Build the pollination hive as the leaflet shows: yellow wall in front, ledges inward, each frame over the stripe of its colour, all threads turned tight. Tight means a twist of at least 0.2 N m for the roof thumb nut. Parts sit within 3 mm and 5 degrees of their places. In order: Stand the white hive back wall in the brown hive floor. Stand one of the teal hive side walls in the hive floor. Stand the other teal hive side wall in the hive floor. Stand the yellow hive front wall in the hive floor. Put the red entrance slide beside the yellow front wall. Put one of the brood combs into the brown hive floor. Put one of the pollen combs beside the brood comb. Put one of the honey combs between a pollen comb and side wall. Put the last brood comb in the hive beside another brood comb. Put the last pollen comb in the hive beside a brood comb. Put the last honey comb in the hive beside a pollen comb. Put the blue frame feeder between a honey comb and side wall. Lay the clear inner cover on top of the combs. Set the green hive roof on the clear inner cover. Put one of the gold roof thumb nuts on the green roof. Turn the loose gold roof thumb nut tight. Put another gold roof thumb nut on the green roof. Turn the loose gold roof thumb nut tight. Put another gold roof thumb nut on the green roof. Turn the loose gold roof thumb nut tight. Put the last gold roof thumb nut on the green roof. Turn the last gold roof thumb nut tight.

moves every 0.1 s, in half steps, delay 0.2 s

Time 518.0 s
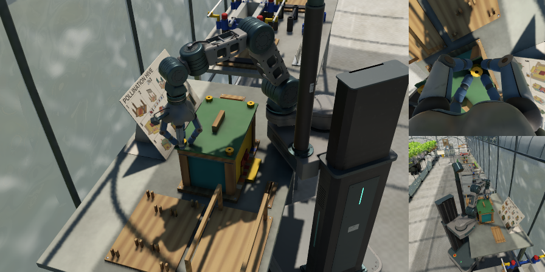C539 R470713512500600500476500597034t500473657i526500657m500526657r473500657e532640547

R501498502500386500500
R500500500500386500500t500500501
R500500500500386500500
R500500500500386500500
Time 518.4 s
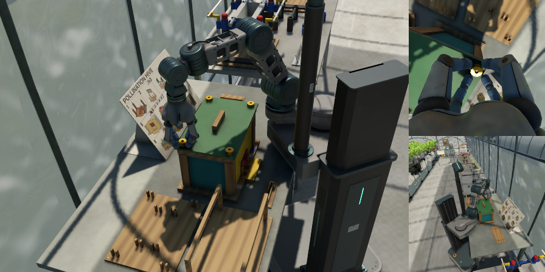C539 R470713512500600500411500546035t500473657i527500658m500527658r473500657e531641549

R500500500500384500500
R502500499500384500500
R503500501500386500500
R500498500500386500500
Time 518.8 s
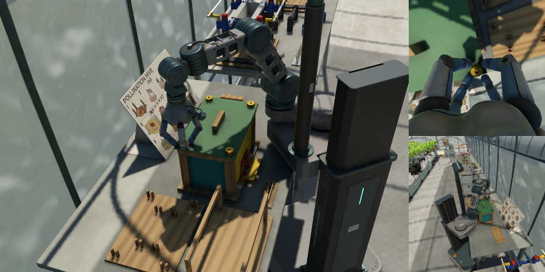C539 R470713512500600500407500464035t500473658i527500658m500527658r473500657e530642551

R500498500500386500500
R500500500500386500500
R500500500500384500500
R501500502501384502500
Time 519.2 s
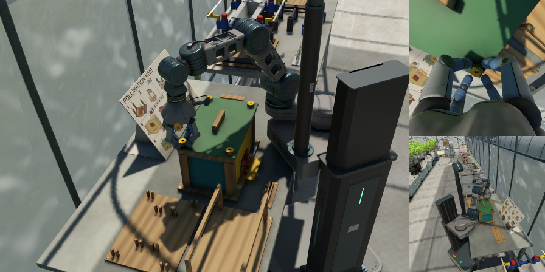C539 R470713512500600500464500407035t500473658i527500658m500527658r473500657e530643552

R500500500501386502500
R502500499500386500500
R500498500500386500500
R500498500500386500500
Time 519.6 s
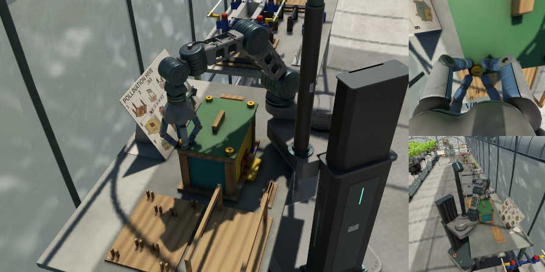C539 R470713512500600500546500411035t500473658i527500658m500527658r473500657e529645553

R502500499500384500500
R500500500500384500500
R501500502501388502500t500507500i494500500m500493500r505500500
R501500502501408502500t500513500i488500500m500487500r511500500
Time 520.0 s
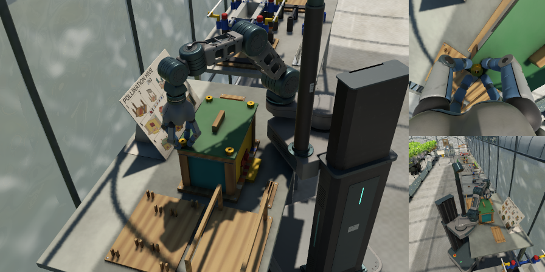C539 R470713512500600500597499476035t500473658i527500658m500527658r473500657e528646554

R502500499500430500500t500513500i487500500m500487500r511500501
R500500500500460500500t500501499i489500499m500494499r511500500
Rt500506496i494500496m500492495r505500496
Rt500511493i488500492m500485491r512500492
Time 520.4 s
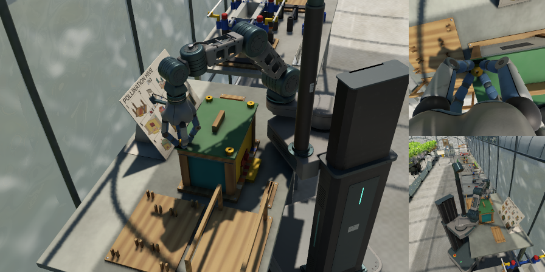C539 R470713512500600500593500536022t500480660i520500659m500521660r478500659e528646554

R500502500t500515492i482500488m500480488r518500488
R500500500500504500500t500514493i482500490
R500498500500526500500i483500491r517500491
R500498500500554500500m500481490
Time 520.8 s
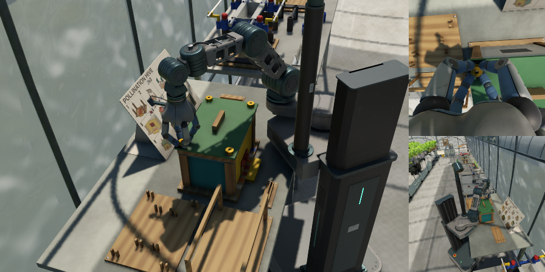C539 R470713512500600500592500538021t500480658i520500657m500520658r480500657e528647554

R500498500500582500500
R500498500500602500500
R500498500500612500500
R500498500500616500500
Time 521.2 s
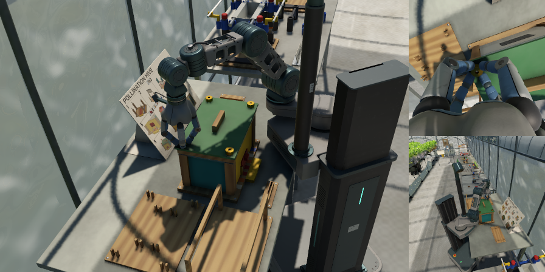C539 R470713512500600500600500494021t500480657i520500657m500520658r480500657e528646554

R500498500500616500500
R500498500500616500500
R500498500500614500500
R500498500500614500500
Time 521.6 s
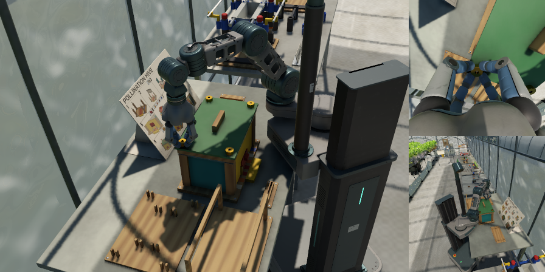C539 R470713512500600500562500421021t500480657i520500657m500520658r480500657e529645553

R500498500500616500500
R500498500500616500500
R500498500500614500500
R500498500500614500500
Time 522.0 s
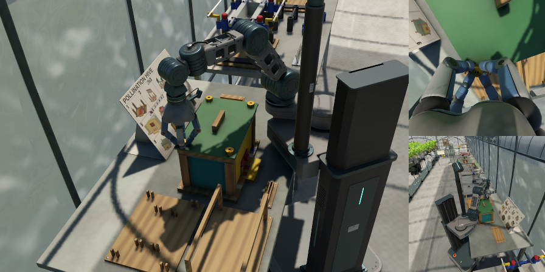C539 R470713512500600500482500402021t500480657i520500657m500520658r480500657e529644552

R500496500500614500500
R500496500500616500500
R500498500500616500500
R500496500500614500500
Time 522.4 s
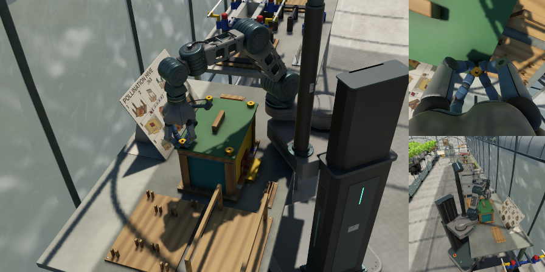C539 R470713512500600500415500447021t500480658i520500657m500520658r480500657e530642551

R500496500500614500500
R500496500500614500500
R501496502501616502500
R501496502501616502500
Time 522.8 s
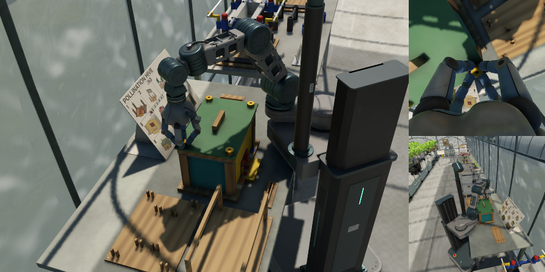C539 R470713512500600500404500528021t500480657i520500657m500520658r480500657e531641550

R501496502500614500500
R501496502500614500500
R501496502500616500500
R501496502500616500500
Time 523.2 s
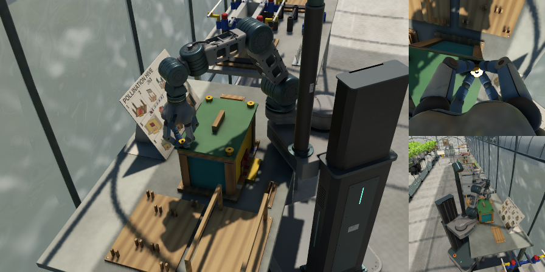C539 R470713512500600500457500590021t500480658i520500657m500520658r480500657e532640548

R500496500500614500500
R500496500500610500500t500509496i487500494m500485493r513500494
R500496500500594500500t500503499i496500498m500495498r504500498
R502496499501566502500t500499500i501500500m500501500r499500500
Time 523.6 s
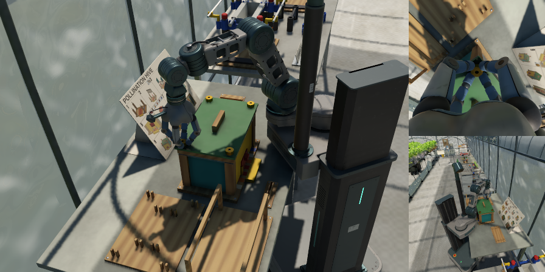C539 R470713512500600500539500592021t500480657i520500657m500520658r479500657e533640545

R502496499501514502500t500497500i503500500m500503500r497500500
R500498500500462500500t500495500i505500500m500505500r495500500
R501500502500420500500t500493500i507500500m500506499r493500500
R501500502500396500500t500495500i505500500r496500500
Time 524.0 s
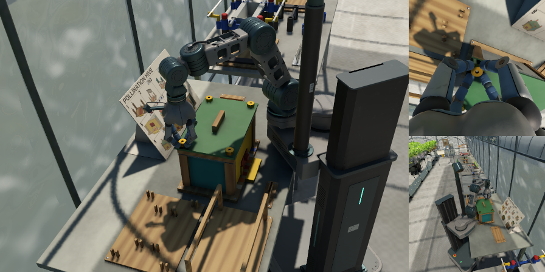C539 R470713512500600500565500576026t500478658i522500658m500523658r477500657e534639545

R502500499500386500500m500502500
R502500499500384500500
R500500500500386500500
R501500502500386500500
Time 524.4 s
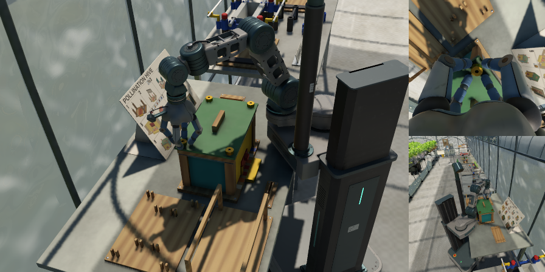C539 R470713512500600500496500600037t500472658i528500658m500528658r472500657e533640547

R501500502500386500500
R500500500500386500500
R500500500500384500500
R500500500502384499500
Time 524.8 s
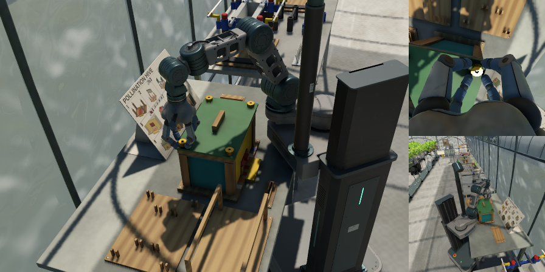C539 R470713512500600500423500564036t500472658i528500658m500527658r472500657e532641549

R500498500500386500500
R500498500500386500500
R501500502500386500500
R502500499500386500500
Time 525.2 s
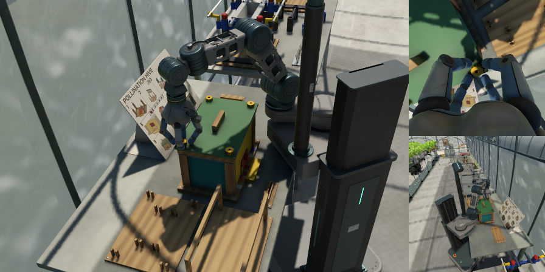C539 R470713512500600500401500485036t500472658i528500658m500527658r472500657e531642551

R500500500500386500500
R500500500500384500500
R500500500500384500500
R502500499500386500500
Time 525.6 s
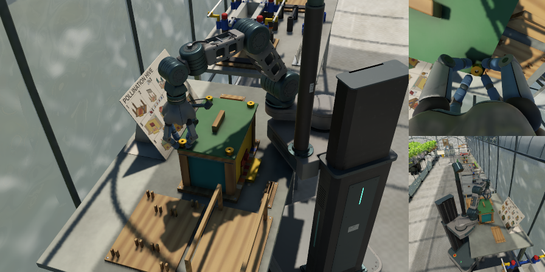C539 R470713512500600500446500416036t500472658i528500658m500527658r472500657e530643552

R502500499500386500500
R501500502500386500500
R500500500501386502500
R500498500501386502500
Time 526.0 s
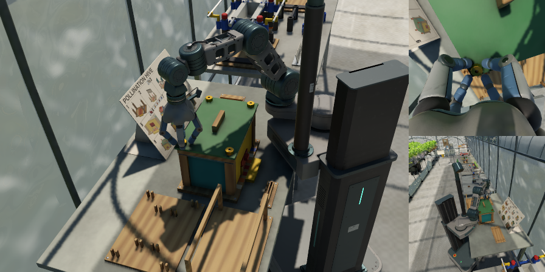C539 R470713512500600500527500404036t500472658i528500658m500527658r472500657e529645553

R500500500500384500500
R500500500500384500500
R501500502500386500500
R502498499500390500500t500507500i494500500m500493500r506500500
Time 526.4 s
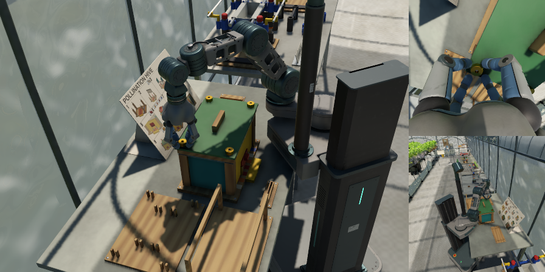C539 R470713512500600500590500456036t500472658i528500658m500527658r472500657e529646554

R500498500500406500500t500513500i488500500m500487500r512500500
R500500500500430500500t500513500i488500500m500486500r512500500
R500500500500462500500t500504499i489500500m500496499r511500500
R501502502500486500500t500505496i494500496m500491494r505500496
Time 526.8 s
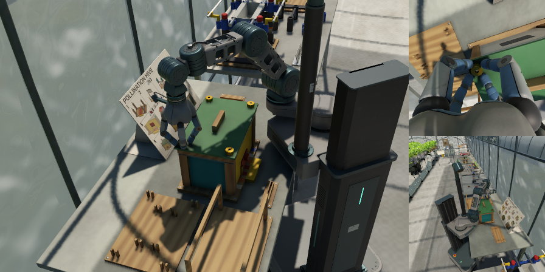C539 R470713512500600500596500528023t500479659i522500658m500521659r478500658e528647554

Rt500510493i487500491m500484490r512500492
Rt500513492i482500488m500479488r518500488
R500500500t500512494i483500490m500480490r517500490
Rm500481490
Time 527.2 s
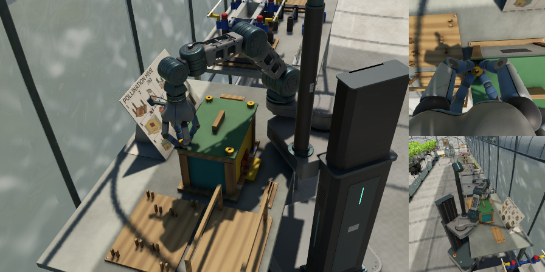C539 R470713512500600500592500539021t500480657i520500658m500520658r480500657e528647554

R500498500500514500500t500519490i473500484m500471482r527500484
R500498500500540500500t500528483i461500472m500459469r539500472
R500498500500568500500t500528482i460500470m500458468r539500470
R500498500501594502500
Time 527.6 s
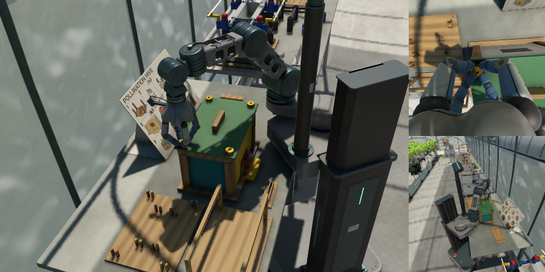C539 R470713512500600500595499532020t500481657i520500657m500520658r480500657e528647554

R500498500501610502500
R500498500498614501500m500458468r539500471
R500496500498614501500
R500496500500616500500
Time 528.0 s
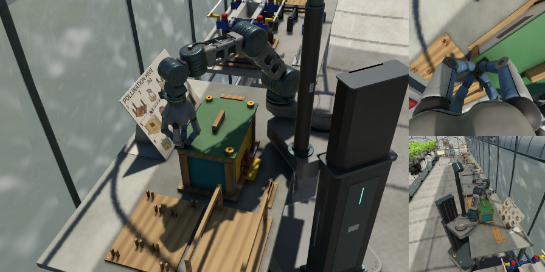C539 R470713512500600500593500463019t500481656i519500657m500519657r481500656e529645554

R500498500500616500500
R500496500500614500500
R500496500500614500500
R500496500500616500500
